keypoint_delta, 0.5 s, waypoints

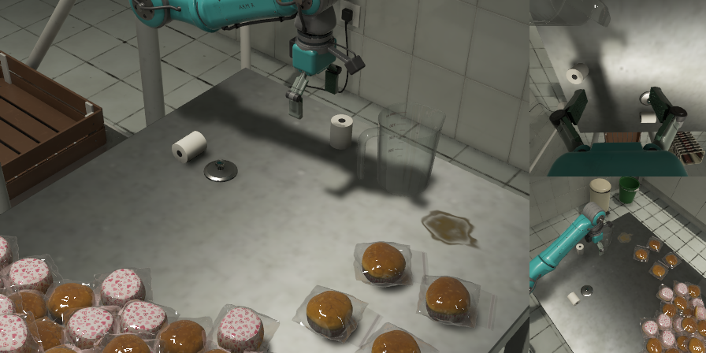R 90 927 1363, 2 100 -2, -65 0 -76, 96. Camera 1093, 0 63 78, 100 0 0

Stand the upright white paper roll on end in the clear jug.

R523579622544482452604482468
